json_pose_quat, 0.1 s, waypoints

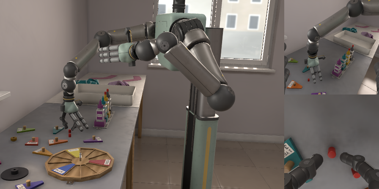R 599 -90 34, 0 0 -100, -77 63 0, 25, tips 0 -22 145, 23 103 129, 0 20 147, -23 102 129. L 379 226 462, 33 -93 -16, -94 -34 4, 126, tips 0 76 145, 23 -74 147, 0 -74 147, -23 -74 147. Base. Camera 519 1470 585, -19 -95 -23, -98 19 4
{"right": {"position": [0.599, -0.090, 0.034], "rotation": [0.001, 0.429, -0.903, -0.001], "gripper": 0.025, "thumb": [0.000, -0.022, 0.145], "index": [0.023, 0.103, 0.129], "middle": [0.000, 0.020, 0.147], "ring": [-0.023, 0.102, 0.129]}, "left": {"position": [0.379, 0.226, 0.462], "rotation": [0.384, 0.631, -0.428, 0.521], "gripper": 0.126, "thumb": [0.000, 0.076, 0.145], "index": [0.023, -0.074, 0.147], "middle": [0.000, -0.074, 0.147], "ring": [-0.023, -0.074, 0.147]}, "base": [0.000, 0.000, 0.000]}

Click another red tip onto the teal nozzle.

{"right": {"position": [0.599, -0.090, 0.020], "rotation": [0.003, 0.423, -0.906, -0.002], "gripper": 0.026, "thumb": [0.000, -0.023, 0.145], "index": [0.023, 0.103, 0.130], "middle": [0.000, 0.021, 0.147], "ring": [-0.023, 0.103, 0.129]}, "left": {"position": [0.378, 0.225, 0.462]}, "base": [-0.001, 0.001, 0.000]}
